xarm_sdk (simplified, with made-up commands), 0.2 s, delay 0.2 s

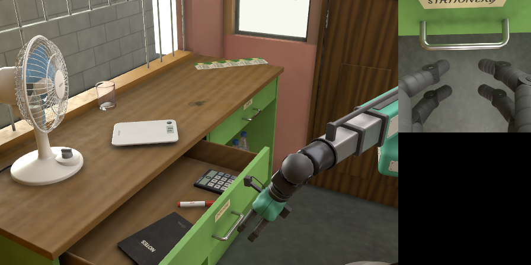R 472 567 62, 45 -7 -89, -17 -99 0, 34, tips 19 -25 147, 18 25 146, -18 25 146, -18 -25 147. Camera 279 1451 805, 32 -83 -45, -94 -35 -2
arm.set_servo_cartesian([471.9, 566.8, 61.8, -179.8, -27.0, -9.8])
arm.set_gripper_position(227)
arm.move_thumb(18.5, -25.1, 146.8)
arm.move_index(18.4, 24.6, 146.3)
arm.move_middle(-18.4, 25.1, 146.3)
arm.move_ring(-18.4, -25.2, 146.6)

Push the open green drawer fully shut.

arm.set_servo_cartesian([472.3, 566.6, 25.9, -179.8, -28.1, -9.9])
arm.set_gripper_position(228)
arm.move_index(18.4, 24.8, 146.4)
arm.move_middle(-18.4, 26.0, 146.3)
arm.move_ring(-18.4, -25.1, 146.7)
